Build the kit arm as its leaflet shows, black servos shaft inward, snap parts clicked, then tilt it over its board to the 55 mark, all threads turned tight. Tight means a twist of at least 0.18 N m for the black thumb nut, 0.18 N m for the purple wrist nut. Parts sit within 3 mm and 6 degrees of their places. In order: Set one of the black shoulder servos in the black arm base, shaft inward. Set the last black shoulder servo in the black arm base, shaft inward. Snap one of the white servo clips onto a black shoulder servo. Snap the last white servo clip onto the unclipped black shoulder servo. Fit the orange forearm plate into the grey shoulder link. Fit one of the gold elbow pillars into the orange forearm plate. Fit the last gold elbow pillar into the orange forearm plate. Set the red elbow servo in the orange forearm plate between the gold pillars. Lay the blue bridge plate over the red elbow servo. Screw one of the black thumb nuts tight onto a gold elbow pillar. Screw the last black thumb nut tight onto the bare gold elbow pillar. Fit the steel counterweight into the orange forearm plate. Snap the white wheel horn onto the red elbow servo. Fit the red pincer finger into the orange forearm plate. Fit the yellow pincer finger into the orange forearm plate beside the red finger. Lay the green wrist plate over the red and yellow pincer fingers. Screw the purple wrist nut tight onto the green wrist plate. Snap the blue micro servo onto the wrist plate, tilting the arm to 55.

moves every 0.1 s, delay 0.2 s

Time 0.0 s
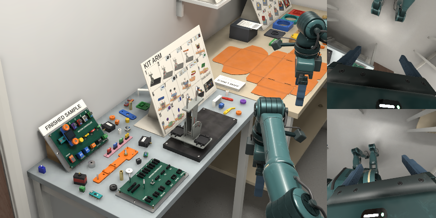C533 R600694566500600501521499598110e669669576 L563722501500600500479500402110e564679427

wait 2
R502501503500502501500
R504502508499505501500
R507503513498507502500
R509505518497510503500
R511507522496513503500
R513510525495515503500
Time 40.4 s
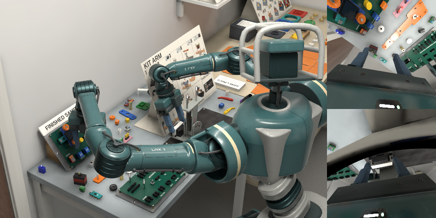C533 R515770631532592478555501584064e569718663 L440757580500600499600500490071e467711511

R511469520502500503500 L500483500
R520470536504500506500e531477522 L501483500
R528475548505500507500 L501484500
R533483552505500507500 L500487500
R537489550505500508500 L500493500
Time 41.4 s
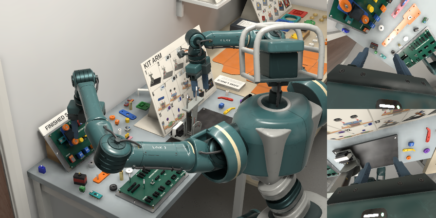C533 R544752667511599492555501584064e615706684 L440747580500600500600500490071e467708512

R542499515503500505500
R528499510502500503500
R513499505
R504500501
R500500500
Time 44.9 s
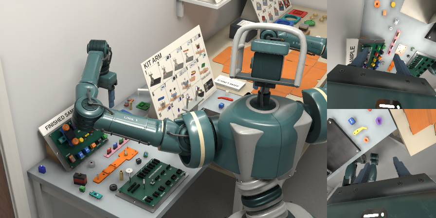C533 R599750674500600499583500556064e670710653 L446747634500600500588500453071e444708562

B501504483
B501504483
B501503484
B501503484
B501503484
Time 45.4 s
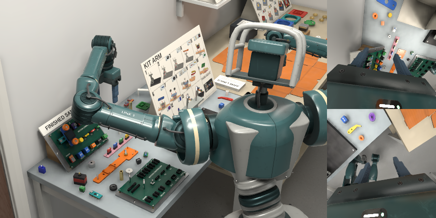C533 R605750672500600499587500550064e674710647 L449747642500600499585500447071e443708571

B501503485
B501503486
B501503488
B501502489
B501502490
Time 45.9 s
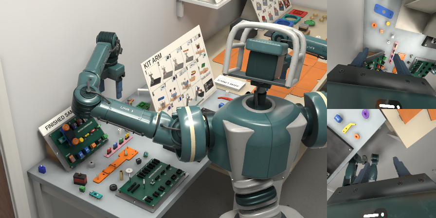C533 R609750671500600499589500545064e676710643 L452747649500600500582500442071e442708577

B500502491
B500501492
B500501494
B501501495
hold
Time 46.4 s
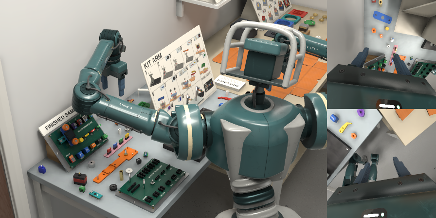C533 R612750669500600499591500542064e678710638 L454747654500600500579500439071e441708583

B500500499
hold
hold
hold
hold
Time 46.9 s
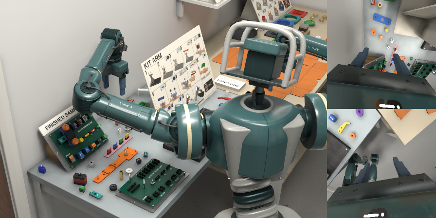C533 R612750669500600499591500541064e678710638 L455747655500600500579500439071e441708583

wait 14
L505502511502497498500
L511505523505494496500
L518508535507491495500
L521509544509489494500
L523512548510488494500
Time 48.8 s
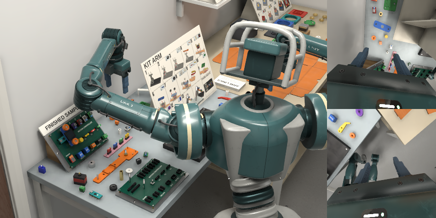C533 R612750669500600499591500541064e678710638 L459749664504600506584500445071e443707588

L522515547511488494500e510497523
L521519547512487494500
L520522545512487495500
L519526543512487496500
L518529542513487496500
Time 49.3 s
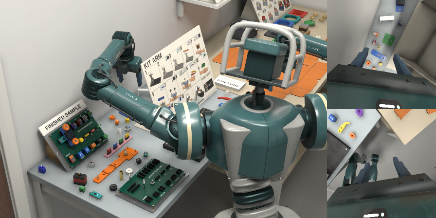C533 R612750669500600499591500541064e678710638 L470758689510596527594500466071e448707601

L517530540513488497500
L516529538512489497500
L513524531510491498500
L509517521508493499500e509502513
L505509511
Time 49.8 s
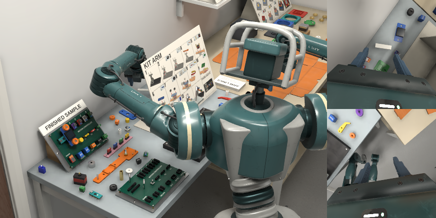C533 R612750669500600499591500541064e678710638 L478773710506588548599500487071e454712613

hold
L499501500500499500500
hold
hold
hold
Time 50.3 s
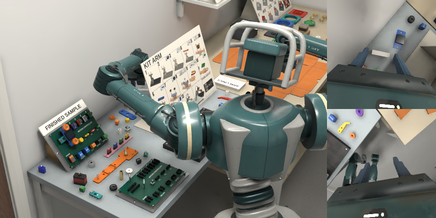C533 R612750669500600499591500541064e678710638 L479776712505586551600500491071e455711615

hold
L500510501500500500494
L501519501
L501519501
L500513500
L500506500
L500503500
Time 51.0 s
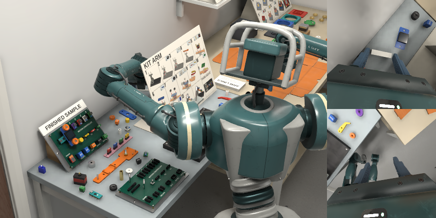C533 R612750669500600499591500541064e678710638 L479782713505586551600500491065e455714616

L500501500
hold
hold
L500500500500500500480
hold
hold
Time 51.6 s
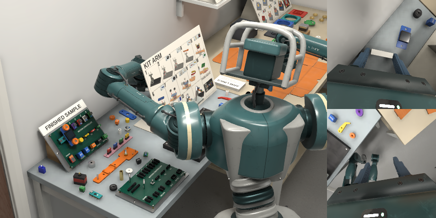C533 R612750669500600499591500541064e678710638 L479783713505586551600500491065e455714616

hold
hold
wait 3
L499488499
L498476497
L494466488
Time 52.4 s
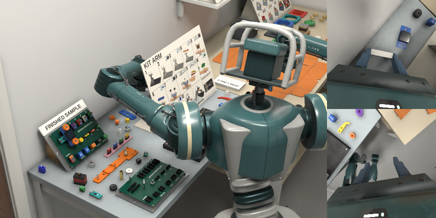C533 R612750669500600499591500541064e678711638 L479782713505586551600500491056e455714616

L489463478500499500500
L483466469500498500500
L480473462500498500500e480493461
L478477460500498500500
L478476459499498500500
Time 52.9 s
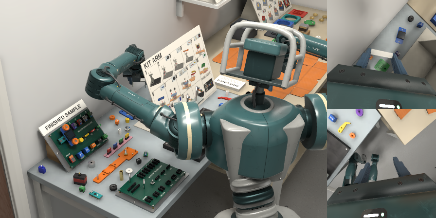C533 R612750669500600499591500541064e678710638 L473764700503585552600500493056e447709601

L478476459499497500500
L478477459
L479478458500498500500
L482481457499498500500
L490492454499497500500
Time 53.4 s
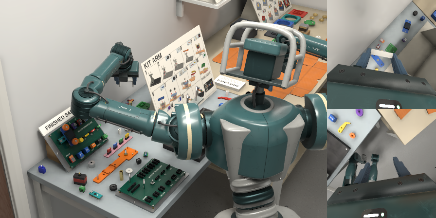C533 R612750669500600499591500541064e678711638 L462751677502585553600500497056e439715578

L500504452499497500500
L508514453499497500500
L512519457499498500500
L511518466
L508513476499499500500
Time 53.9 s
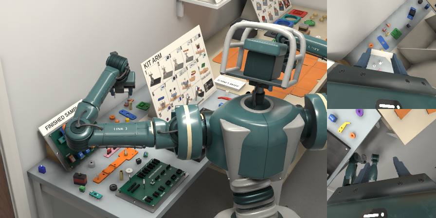C533 R612750669500600499591500541064e678710638 L463753653499585552600500502056e437733559

L504507488e502513493
hold
hold
hold
B499500501
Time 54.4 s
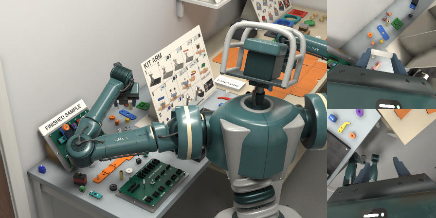C533 R612750669500600499591500541064e678710638 L465757647499586552600500502056e438739555

B496502510
B489506527
B481509545
B476511557
L500500499 B475512561
B477511555
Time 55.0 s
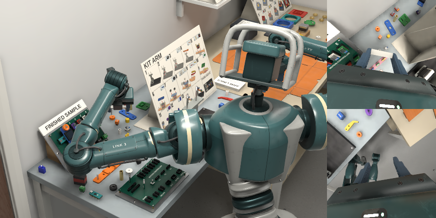C533 R600750666500600499587500550064e666710643 L456757630494586551599500512056e438739531

B481509544
B489505527
hold
hold
hold
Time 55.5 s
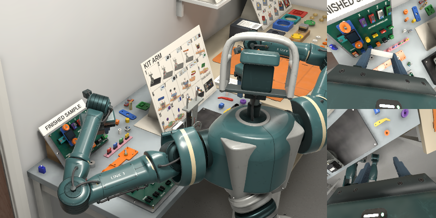C533 R580750659501600500578500563064e652710646 L443757599486585550596500528056e441739504

hold
hold
hold
L509494501500498500500
L520486503500496500500
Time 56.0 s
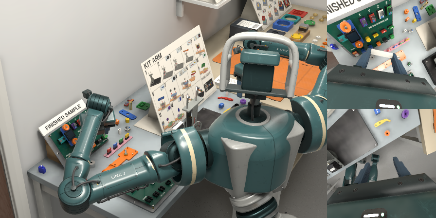C533 R580750660500600499578500563064e652710646 L444757600486586550596500528056e441739505

L533477506500493500500
L542471507500491500500
L546467507500490500500
L548466507500489499500e500438537
L549467508500489499500
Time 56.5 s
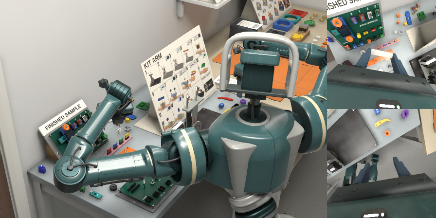C533 R580750659500600499578500563064e652710646 L459746603480586548592500539056e437727513

L549466508500489499500
L550466508500490499500
L549466507500490499500e533441534
L550466507500489499500e541443531
L551468508500489499500e546450530
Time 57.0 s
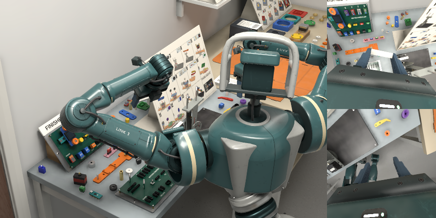C533 R580750659500600499578500563064e652710646 L488725608469586542581500559056e447686538

L553476508500489499500e550457530
L555485508500488500500e554463529
L549497507500490500500e547475529
L540505506500492499500e534489531
L525506504500495499500e519497523
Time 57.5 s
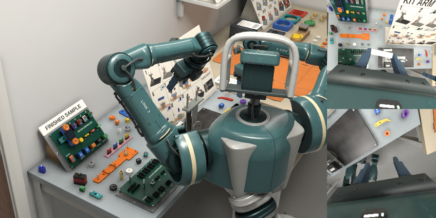C533 R581750659500600499578500563064e652710646 L516714612461585534566501575056e474664554

L515506503
L517509503500497500500
L523516504500495500500
L528531505500494500500
L528545504500495499500
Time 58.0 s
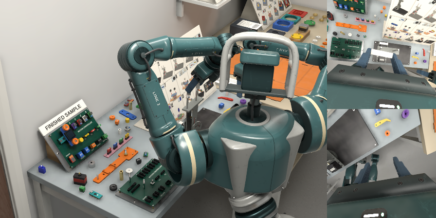C533 R580750659500600499578500563064e652710646 L528719614458585531560500580056e485662564

L519555502500497499500
L509559501
L502558500
L500555500
L500542500
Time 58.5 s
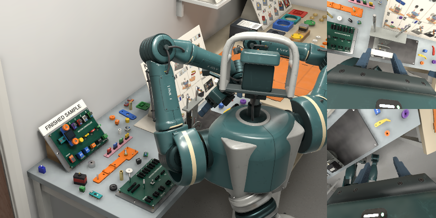C533 R580750659500600499578500563064e652710646 L537748616457586529555500583056e498665578

L500529499e513506511
L500516499
L500508500
L500504501
L500502500500499500500
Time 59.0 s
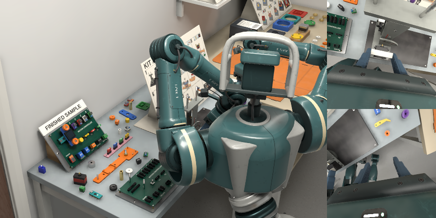C533 R580750659500600499578500563064e652710646 L537763616457586529556500583056e504668584

hold
hold
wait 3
L499506502499500500500
L498512503
L498513502
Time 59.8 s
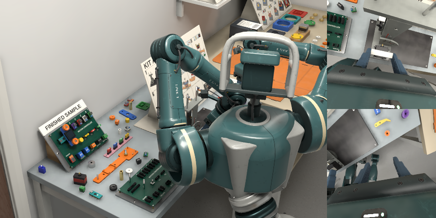C533 R580750659500600499578500563064e652710646 L537763616457586529555500584056e505669585

L499511501500500501500
L500508500
L500505500
L501503499
L502501499
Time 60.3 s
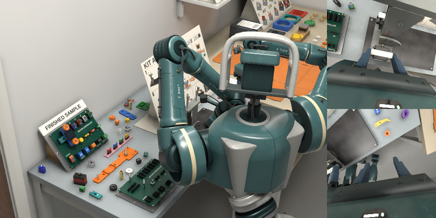C533 R580750659500600499578500563064e652710646 L536769617456586528555501584056e507671588

L503502498
L503502498
L503501498
hold
L502501498
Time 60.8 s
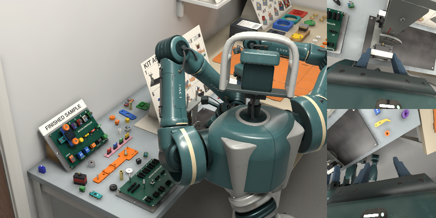C533 R580750660500600499578500563064e652710646 L537770616456585528555501584056e508671588

L500502499
L500502500
hold
hold
hold
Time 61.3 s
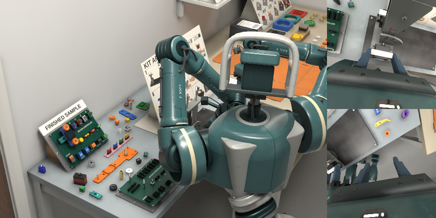C533 R580750659500600499578500563064e652710646 L536770616456585528555501584056e508672588

L500502500
L500504500
L500506500
L500507500
L500509500
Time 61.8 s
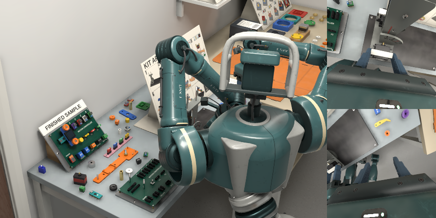C533 R580750659500600499578500563064e652710646 L537771616456585528555501584056e509672589

L500510500
L501510500
hold
hold
L501507500
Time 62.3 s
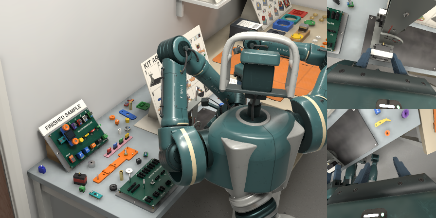C533 R580750659500600499578500563064e652710646 L536771616455584529555501584056e510672589

L501504500
L501500500
L501498500
L501497500
hold
hold
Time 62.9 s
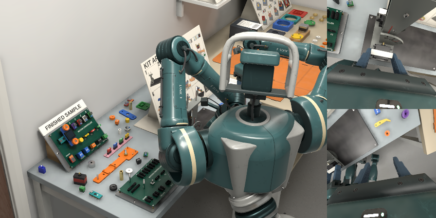C533 R580750660500600499578500563064e652710646 L536771616456585528555501584056e508672589

L501497500500500500510
L501497500500500500508
hold
hold
hold
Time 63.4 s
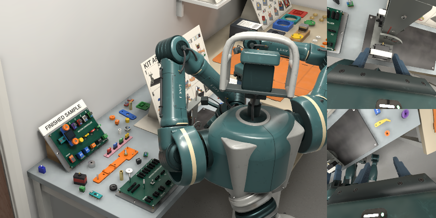C533 R580750659500600499578500563064e652710646 L537770616456585528555500584064e508672589

hold
R506500499500507500476 L499489499
R513500497500516500500 L497475498499502499476
R522499495500525500500 L490463492498509497500
R527500494500532500500 L481458485497516496500
R529500493500536500500 L472459478495522495500
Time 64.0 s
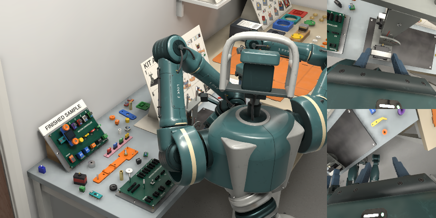C533 R584750659500600499587500549051e657711643 L536763616458586528557501582051e499668583

R530499494500537500500 L466464473493527494500
R531499494500536500500 L459472474491530494500
R530500493500535500500e523505479 L454481477490531496500
R530500494500536500500 L449494484490531497500
R531499494500537500500 L444505491489531498500e445562452
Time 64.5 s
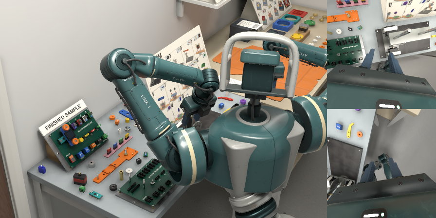C533 R601750655500600500599500485040e671715633 L518744603483593532588500547040e456678556

R530499494500537500500 L442513496489530499500e462559457
R531500494500537500500 L441516498489530500500e475552463
R531500494500537499500 L440518499489530502500
R531500494500537499500 L440519499490529503500
R531500494500537500500 L441523500490528504500
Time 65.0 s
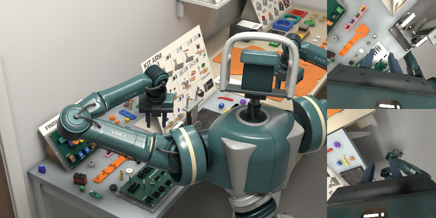C533 R618750652499600500566501425040e682721621 L488748598502599517600500491040e437708534

R530499494500535500500 L445527499491526504500
R522500496499526500500 L463524499494518504500
R512500498500515500500 L482518500497508503500
R508500499500510500500 L492514501498503502500
R507500499500509499500 L494514501499502501500
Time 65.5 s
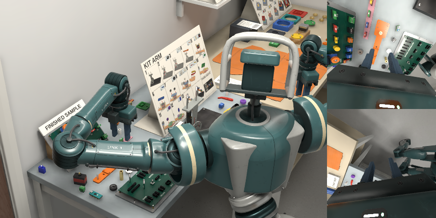C533 R631750649499600500516500401040e688727612 L464759597502600502587499451040e435718528

R507500498500509499500 L495514500499502501500
R508500498500508500500e503498492 L495514500499502501500e501502500
R508500499500508500500e503499492 L495514500500502500500e501502497
R508501498500510500500e503498491 L495515500500502500500e501501497
R510500498500512500500e504499489 L497519500e501504498
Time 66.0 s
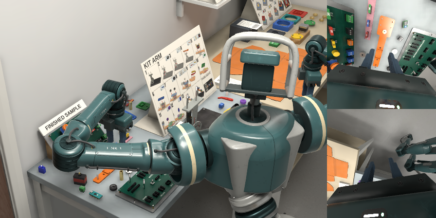C533 R636749648500600500496500400040e690728608 L460768597500600500584500446040e435720527

R510500498500512500500e504499488 L499520500500501501500
R506500499499508500500e502500494 L500514500
R502499500 L500506501
R500500500500500500500 L500502500
L499501500
